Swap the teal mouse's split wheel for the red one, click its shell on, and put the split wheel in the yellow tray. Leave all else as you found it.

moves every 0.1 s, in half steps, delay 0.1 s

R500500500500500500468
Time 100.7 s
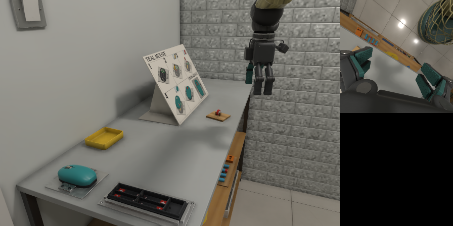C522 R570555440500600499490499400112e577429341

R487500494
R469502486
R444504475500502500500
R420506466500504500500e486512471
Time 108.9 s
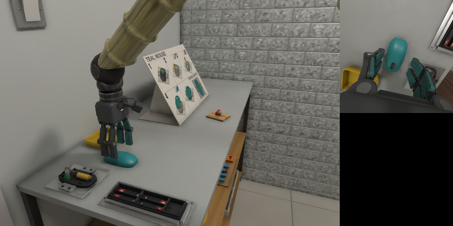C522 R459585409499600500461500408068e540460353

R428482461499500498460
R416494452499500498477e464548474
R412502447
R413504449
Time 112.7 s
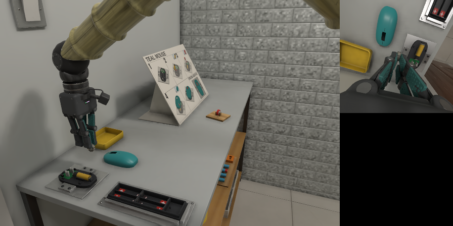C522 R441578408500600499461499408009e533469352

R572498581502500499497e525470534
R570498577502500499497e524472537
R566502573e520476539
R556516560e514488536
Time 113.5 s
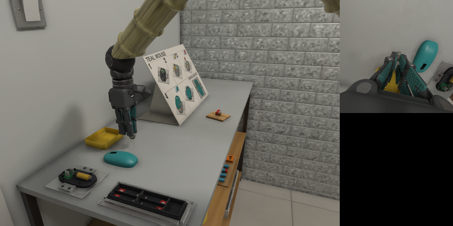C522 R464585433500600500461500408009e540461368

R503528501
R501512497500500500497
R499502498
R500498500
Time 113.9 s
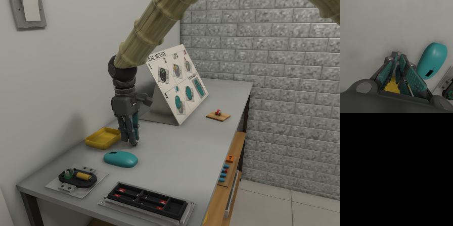C522 R465591434500600500461500408009e538464370

hold
hold
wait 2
R500500500501500502510
hold
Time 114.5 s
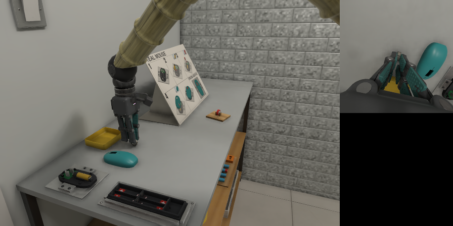C522 R465591434500600500461500408009e538464370

hold
hold
R501496497
R499484498
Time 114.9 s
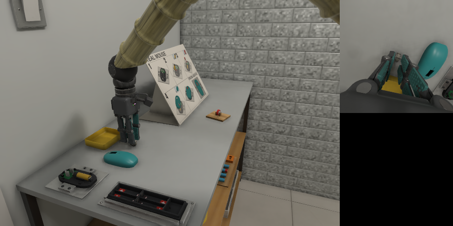C522 R465591434500600500461500408019e538463370

R503472501500500500511
R513460506500494500500
R528458516500488500500
R550466531500482500500
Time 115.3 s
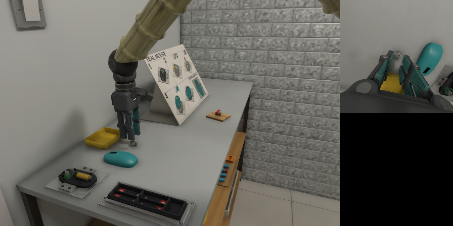C522 R466586434500600500463500407030e541460369

R572480544499476498500
R584490553499468498500e550460550
R591496556500462500500e555462558
R593498557500458500500e561464564
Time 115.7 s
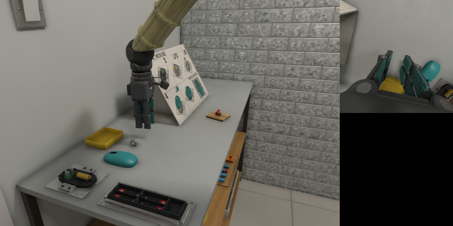C522 R480581443500600500480500402030e550451378

R593496557500456500500
R593496557499454498500
R590496556501454497500
R590498556502454499500
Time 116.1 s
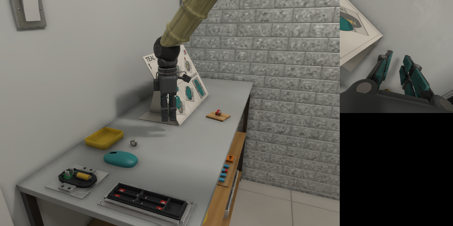C522 R500581456499600499513500401030e565444393

R592498555500454500500
R596496558499454498500
R593496557500456500500e578488559
R592498555502458499500e577490552
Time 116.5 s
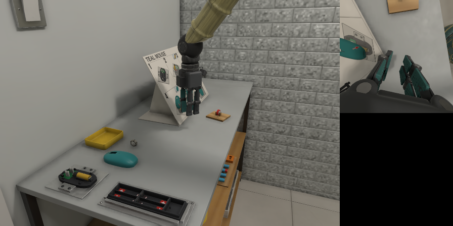C522 R520581468499600499547500412030e583439409

R589496554502462499500e577494552
R588498553499468498500e574496547
R580500550499474498500e564500539
R559504537502482499500e544502528
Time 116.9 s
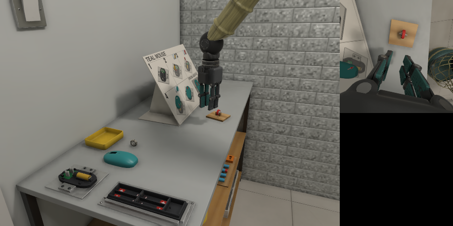C522 R540581480499600499570500429030e600438420

R539508524502490499500e524504518
R519506510e509502508
hold
hold
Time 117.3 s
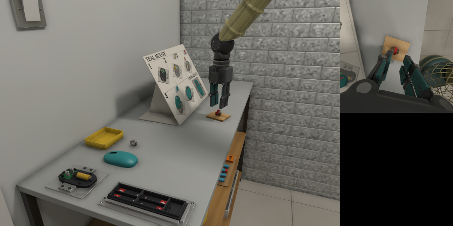C522 R549583486499600499576500436030e608439426

hold
hold
R494518506500500500492
R490534510
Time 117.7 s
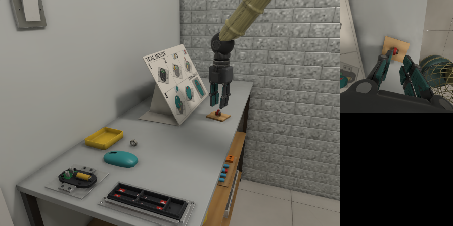C522 R549583486500600500576500435030e607438425

R491540508
R497530502
R501514497
hold
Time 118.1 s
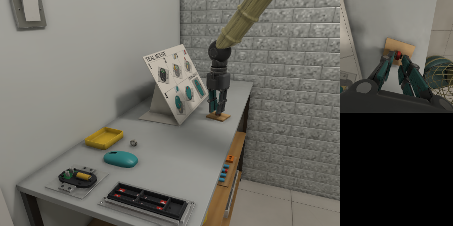C522 R548590487500600499576500435022e603443430

R500498500
R500498500502498499484
hold
R499498498500500500500
